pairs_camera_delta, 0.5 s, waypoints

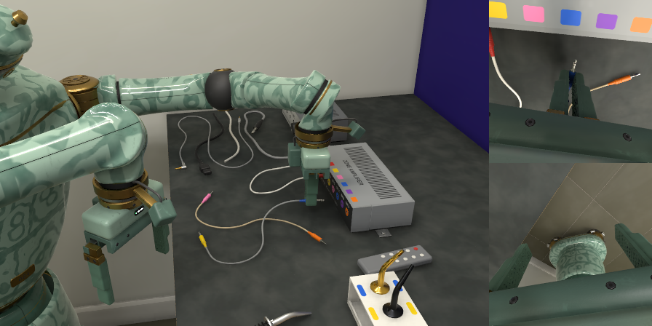R -156 150 717, 2 88 48, -50 43 -75, 110. L 129 67 979, 2 88 48, 2 48 -88, 6. Camera 574, -3 -88 -48

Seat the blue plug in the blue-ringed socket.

R: position x=+0 y=+0 z=+0 | L: position x=+20 y=-4 z=+9 rotation rx=-0.2 ry=-7.2 rz=-3.8 grip=-6
